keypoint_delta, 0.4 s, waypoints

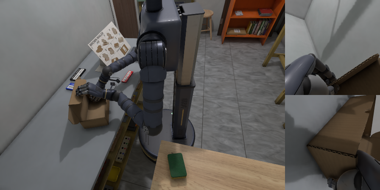R -440 800 749, -70 70 12, 1 17 -98, 5, tips 13 45 122, 21 65 124, 4 65 124, -13 64 121, -27 67 109. L -440 600 615, -98 18 -11, 18 98 1, 0, tips 15 -40 123, 19 -53 125, 3 -54 124, -13 -52 121, -27 -59 109. Base. Camera 1583, -9 73 68, 99 12 0

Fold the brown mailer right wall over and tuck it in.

R502509501496496495495495505t506522489i500494498m500496499r500499500l500501500 L498501500t502472486i501517492m502509496r502509496l500500500 B500500500
